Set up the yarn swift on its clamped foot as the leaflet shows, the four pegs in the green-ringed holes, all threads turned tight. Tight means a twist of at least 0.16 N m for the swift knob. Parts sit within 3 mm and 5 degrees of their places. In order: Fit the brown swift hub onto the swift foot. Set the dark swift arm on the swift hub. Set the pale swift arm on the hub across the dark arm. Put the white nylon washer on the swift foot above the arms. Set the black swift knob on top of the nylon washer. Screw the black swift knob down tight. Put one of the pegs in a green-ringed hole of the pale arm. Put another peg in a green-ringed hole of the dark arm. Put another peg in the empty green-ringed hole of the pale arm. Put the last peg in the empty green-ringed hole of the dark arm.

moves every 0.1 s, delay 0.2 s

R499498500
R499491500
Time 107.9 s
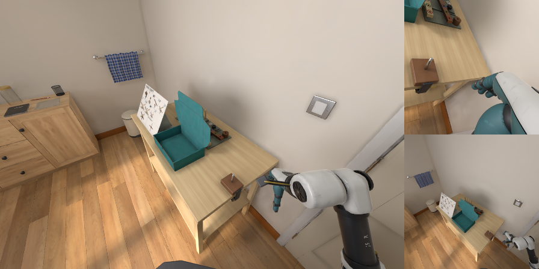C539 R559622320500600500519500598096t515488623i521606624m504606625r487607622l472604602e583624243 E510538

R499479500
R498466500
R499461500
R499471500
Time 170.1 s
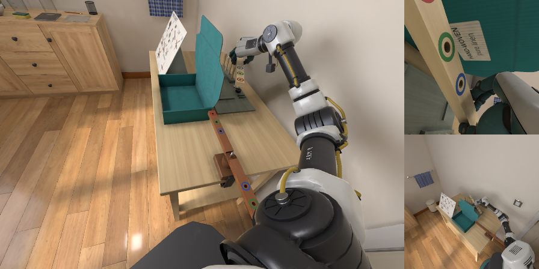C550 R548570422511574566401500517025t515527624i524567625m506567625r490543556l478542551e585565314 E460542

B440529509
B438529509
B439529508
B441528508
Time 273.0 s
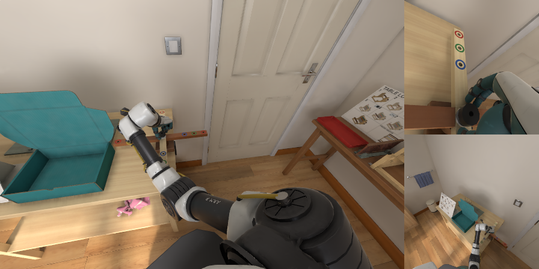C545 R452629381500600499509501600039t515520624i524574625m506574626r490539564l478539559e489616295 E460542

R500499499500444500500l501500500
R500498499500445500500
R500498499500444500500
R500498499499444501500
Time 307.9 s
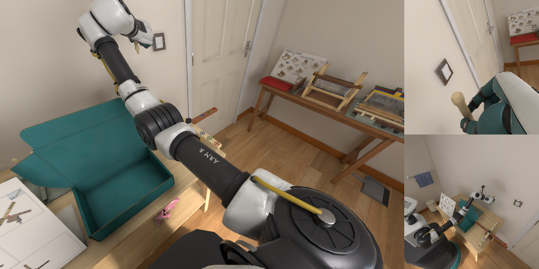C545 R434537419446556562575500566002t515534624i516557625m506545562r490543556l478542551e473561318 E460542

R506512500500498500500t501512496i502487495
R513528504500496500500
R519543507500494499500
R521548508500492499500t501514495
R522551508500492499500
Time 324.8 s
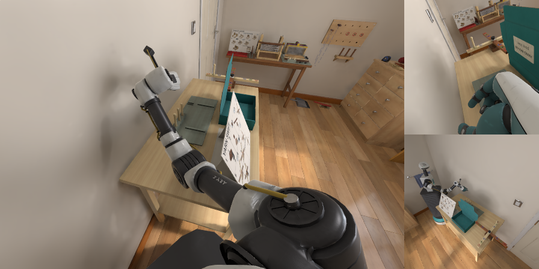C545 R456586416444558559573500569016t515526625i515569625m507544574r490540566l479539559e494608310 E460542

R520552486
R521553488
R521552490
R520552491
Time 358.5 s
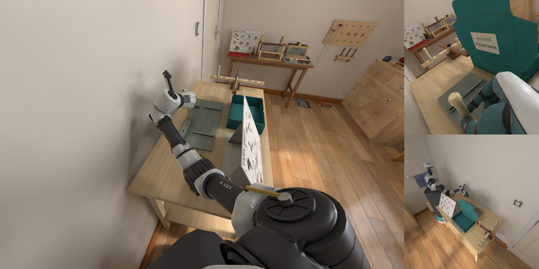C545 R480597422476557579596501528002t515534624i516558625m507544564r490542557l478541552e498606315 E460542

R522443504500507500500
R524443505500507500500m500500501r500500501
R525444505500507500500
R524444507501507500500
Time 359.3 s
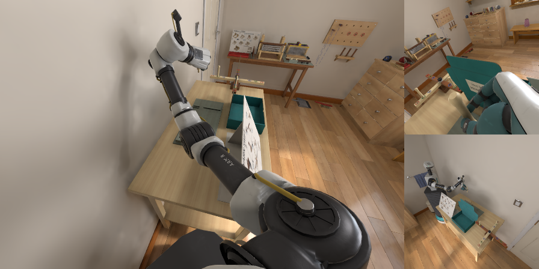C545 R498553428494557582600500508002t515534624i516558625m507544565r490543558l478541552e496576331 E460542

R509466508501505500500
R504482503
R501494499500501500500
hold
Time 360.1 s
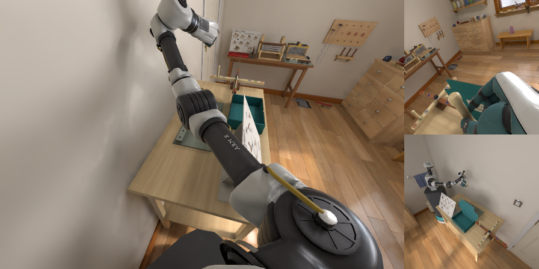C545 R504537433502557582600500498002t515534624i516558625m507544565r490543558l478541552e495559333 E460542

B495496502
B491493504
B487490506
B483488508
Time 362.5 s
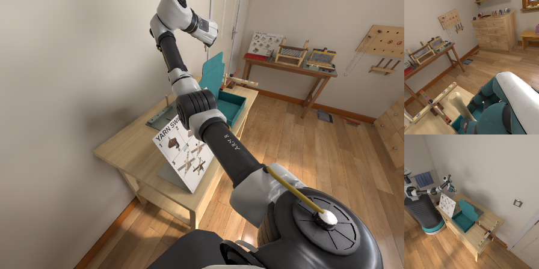C545 R503537433502557582600500498002t515534624i516558625m507544565r490543558l478541552e495559333 E460542

B465474516
B468476515
B470477514
B473480512
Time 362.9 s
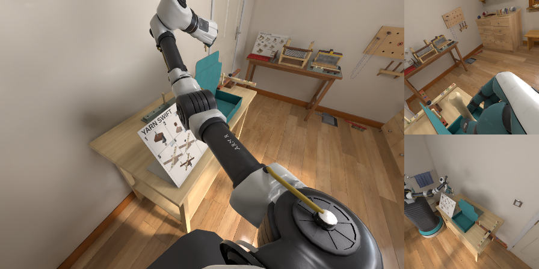C545 R503537433502557582600500498002t515534624i516558625m507544565r490543558l478541552e494559334 E460542

B476482511
B480485509
B483488508
B487491506
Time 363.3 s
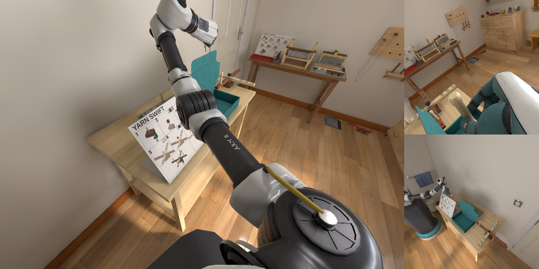C545 R503537433502557582600500498002t515534624i516558625m507544565r490543558l478541552e493559334 E460542

B491493504
B495496502
B499498500
B502495499
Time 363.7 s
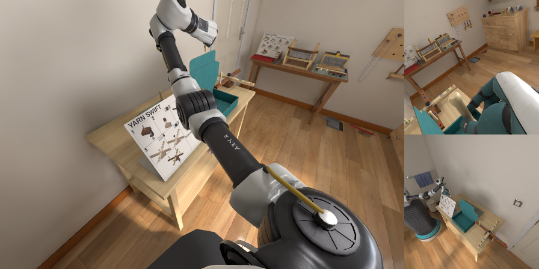C545 R503537433502557582600500498002t515534624i516558625m507544565r490543558l478541552e494559334 E460542

B505488498
B507481497
Rt502507498l500500501 B510474495
B512467494
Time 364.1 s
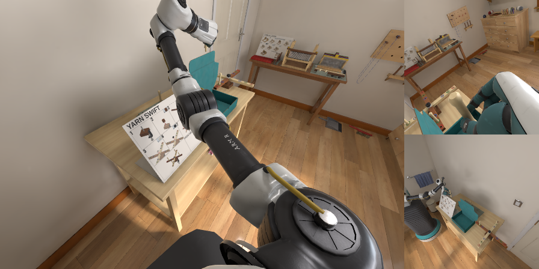C545 R504536433502557582600500498002t515534624i516558625m507544565r490543558l478541552e495559334 E460542

B514460493
B516455492
B518450491
B520446490
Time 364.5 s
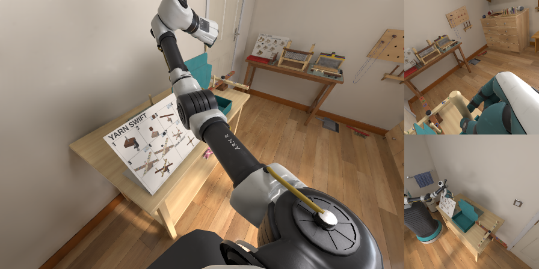C545 R504537433502557582600500498002t516534624i516558625m507544565r490543558l478541553e496559334 E460542

B521441489
B522438488
B523436488
B524433488
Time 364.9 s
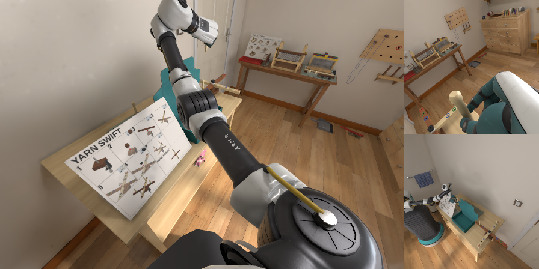C545 R504537433502557582600500498002t516534624i516558625m507544565r490543558l478541553e495559334 E460542

B524433488
B524432487
B524434487
B523435488
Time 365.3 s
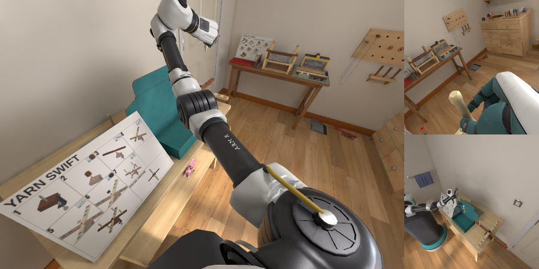C545 R504537433502557582600500498002t516534624i516558625m507544565r490543558l478541553e495559333 E460542

B523436488
B522439489
B521442490
B518448491
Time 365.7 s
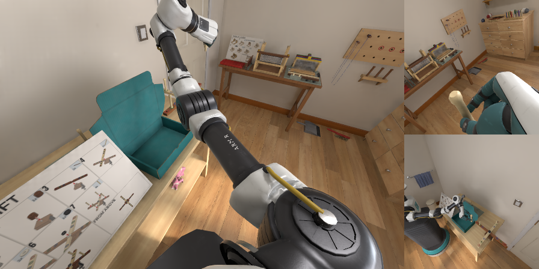C545 R503537433502557582600500498002t516534624i516558625m507544565r490543558l478541553e495559333 E460542

B517453491
B515458492
Rt500507498 B513463493
B511470494
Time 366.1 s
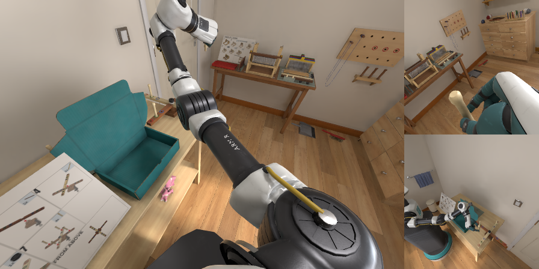C545 R503537432502557582600500498002t516534624i516558625m507544565r490543558l478541553e494559333 E460542

B509478496
B506484497
B503491498
hold
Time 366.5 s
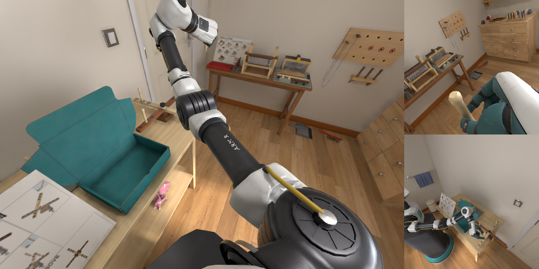C545 R503537432502557582600500498002t515534624i516558625m507544565r490543558l478541553e494559332 E460542

hold
hold
hold
hold
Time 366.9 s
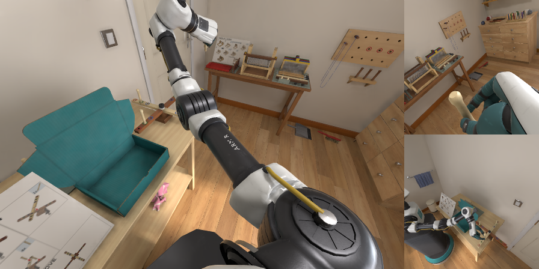C545 R503536433502557582600500498002t515534624i516558625m507544565r490543558l478541553e495559334 E460542

R497513496500497500500
R492528491500495500500
R488543488500492500500
R488548488501491500500
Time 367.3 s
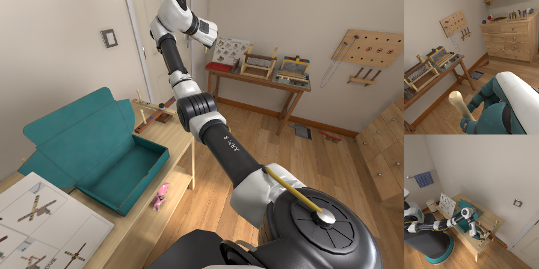C545 R502543432499558582600500501002t515534624i516558625m507544565r490543558l478541553e495566333 E460542

R487552487501490500500
R487553487500491500500
R487553487500491500500
R487553487500490500500
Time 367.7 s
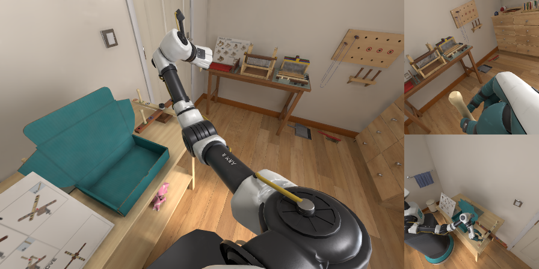C545 R496563427488557581599500514002t515534624i516558625m507544565r490543558l478541553e499588327 E460542

R487553487500490500500
R487552488500490500500
R487553488500490500500
R487553488500490501500
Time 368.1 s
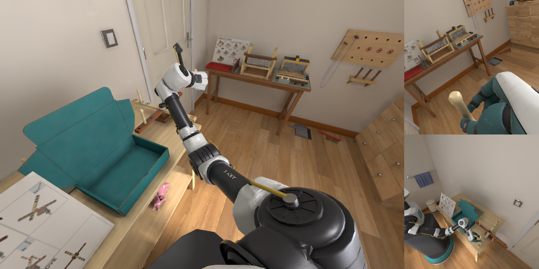C545 R491585423477557579596500527002t515534624i516558625m507544565r490543558l478541553e504605318 E460542

R487552487500491501500
R487551488500491500500
R488546489500491500500
R491537491500493500500
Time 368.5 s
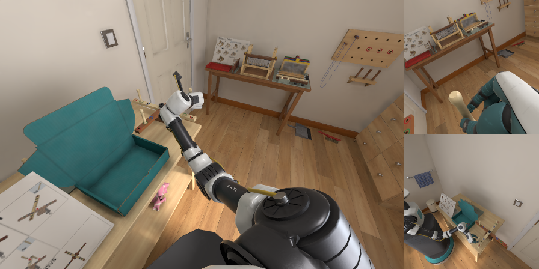C545 R485608418467557575592501540002t515534624i516558625m507544565r490543558l478541553e510617308 E460542

R495521494500496500500
hold
hold
hold
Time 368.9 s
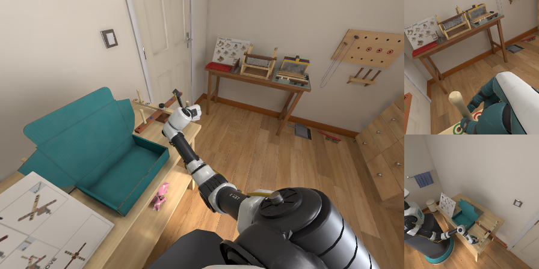C545 R482618416462557573589501546002t515534624i516558625m507544565r490543558l478541553e512621304 E460542

R495498506
R491498514501499500500
R487500521
R487501522
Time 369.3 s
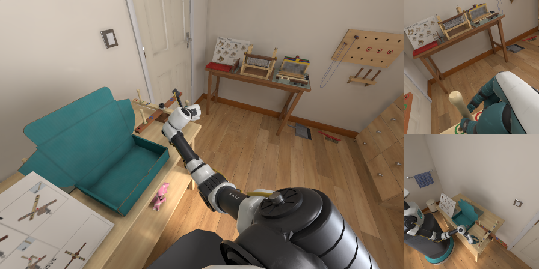C545 R481618419461557573589501546002t515534624i516558625m507544565r490543558l478541553e510619305 E460542

R490505515t499507498i501492498l501500500
R495509506t500509497i502491497m500500499r500500499l501500499
R499511500t500510497i502489497
R500509498t501506498i501493498
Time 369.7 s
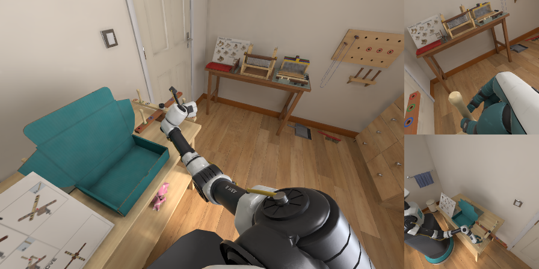C545 R477621426461557573588501547002t514534624i516558626m507544565r490543558l478541553e507615309 E460542

R500507497501501500500
R499505497
Rm500500501
hold
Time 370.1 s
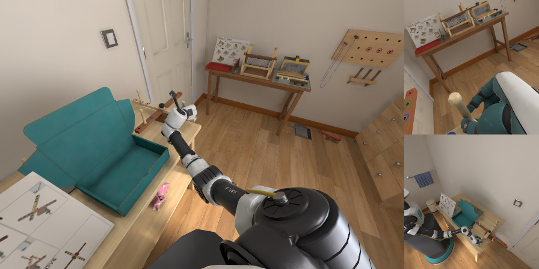C545 R477625426462556574589500546002t514534624i516558626m507544564r490543557l479541552e507616308 E460542

hold
hold
hold
R501499499
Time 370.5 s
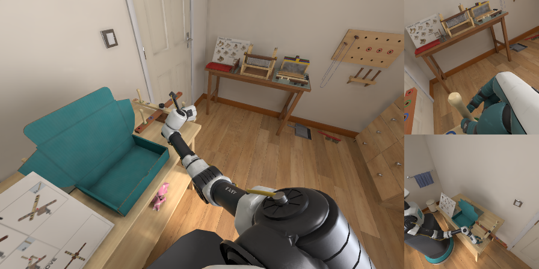C545 R476625426462556574589500546002t515534624i516558626m507544565r490543557l479541552e507616308 E460542

hold
hold
R500498498
hold
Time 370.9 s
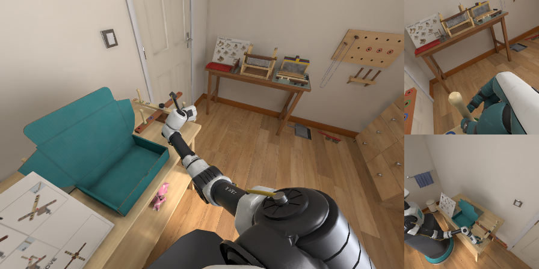C545 R477626426462556574589500546002t515534624i516558626m507544565r490543557l479541552e507616308 E460542

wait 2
Rt500503499i500497499
Rt499500500i500499500
Rt500498500i500502500
Rt500496500i500504500
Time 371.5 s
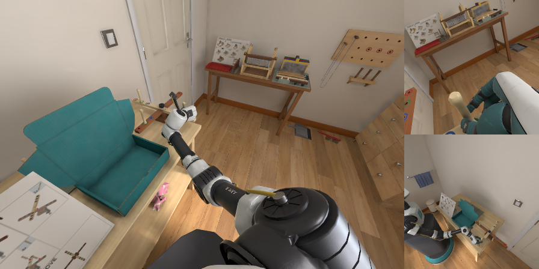C545 R477626426462556574589500546003t515534624i516559626m507544565r490543557l479541552e507616308 E460542

Rt500492500i499509500m500500502r500500502l500499502
Rt500494500i499508500r500498504
Rt500497500m500498504r500500504l500498505
Rt501500500i500501499m500498505r500498506
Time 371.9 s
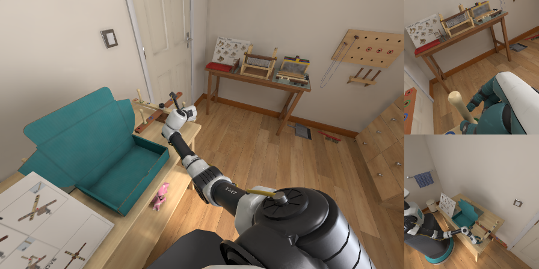C545 R477626426462556574589500546012t514528624i515565626m507544566r490542558l478541553e507616308 E460542

R503496493l500500503
R508493484l501500502
R511483479500501500500t500499500i500501500m499500502r500500502
R511468480500502500500l501500502
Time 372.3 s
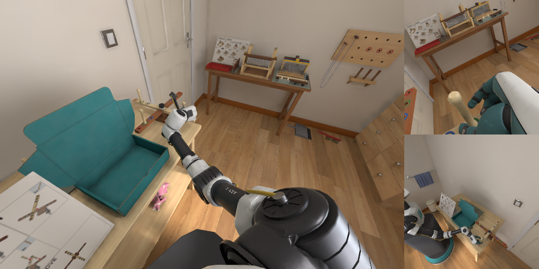C545 R478625424462556573589500546014t515526624i515568625m507542571r490540565l478539558e509618306 E460542

R508454487500503500500m500501502
R505445497500503499500l500500501
R502441506500503500500m500501501
R503439511500504500500
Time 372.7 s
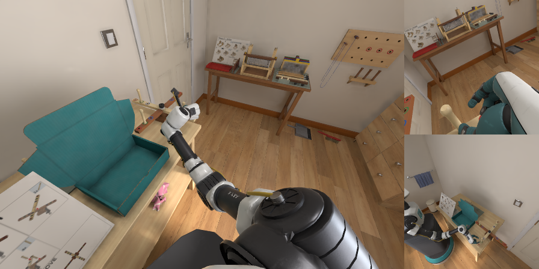C545 R481612418464556575590500543015t515525624i515569625m506542573r490540566l479539560e509618307 E460542

R504439514500504500500
R504441515500504500500
R504441517500504500500
R504443518500504500500
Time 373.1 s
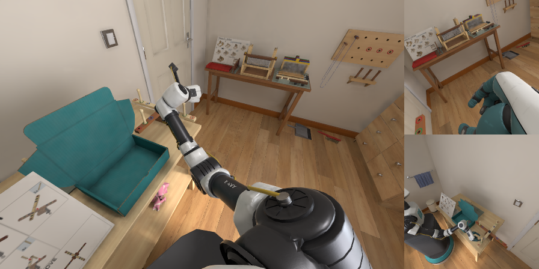C545 R483589423468556576592500539015t515526624i515569625m506543574r490540566l479539560e503605318 E460542

R504442518500503500500
R504443518500503500500
R503442517501503500500
R502442517501503500500
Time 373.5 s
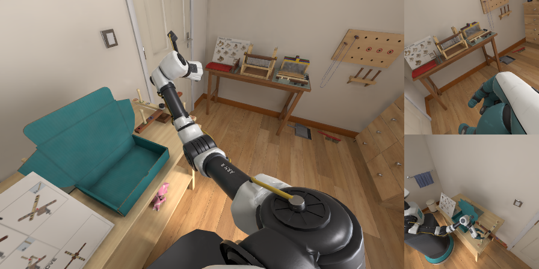C545 R485566431471556577594501534015t515526624i515569625m506543574r490540566l479539560e497586327 E460542

R501445514501503500500
R501451512
R501464507500501500500
R501482502
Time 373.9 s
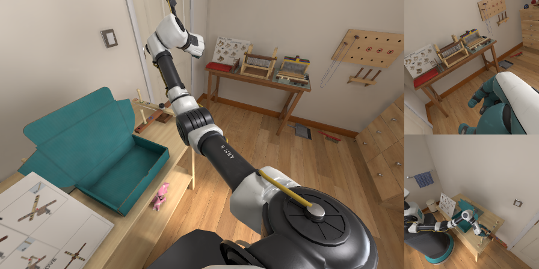C545 R486544438475556579595500530015t515526624i515569625m506543574r490540566l479539560e493564332 E460542

hold
hold
hold
hold
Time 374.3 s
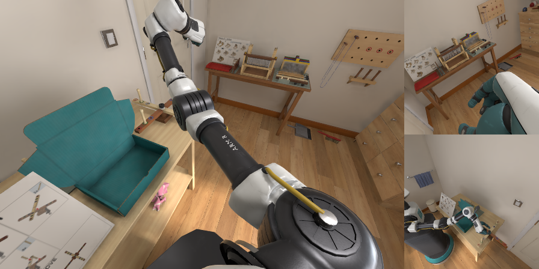C545 R486538440475557579595501530015t515526624i515569625m506543574r490540566l479539560e493559332 E460542

hold
R499498498
R499498498
hold
hold
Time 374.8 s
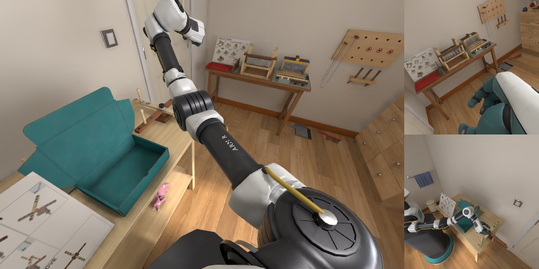C545 R486538440475556579595500530015t515526624i515569625m506543574r490540566l479539560e492559332 E460542

B499501500
B498505499
B495510497
B492515496
B489520495
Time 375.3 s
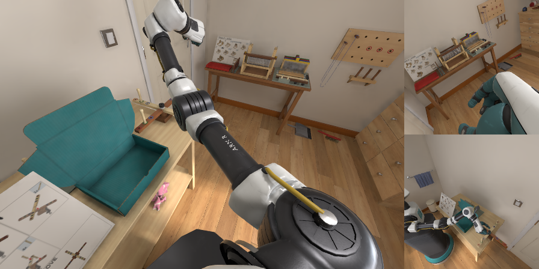C545 R486538440475557579595501530015t515526624i515569625m506543574r490540566l479539560e492559331 E460542

B487525493
B485529492
R500498498 B483534491
B481537490
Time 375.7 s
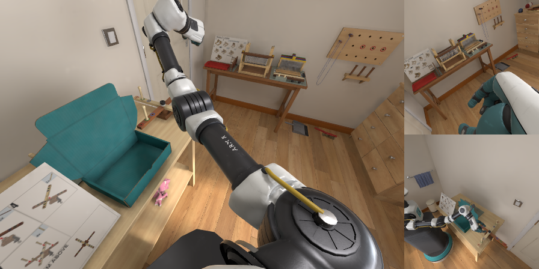C545 R486538439475556579595500530015t515526624i515569625m506543574r490540566l479539560e492559332 E460542

B478542488
B476546487
B475549487
B474551487
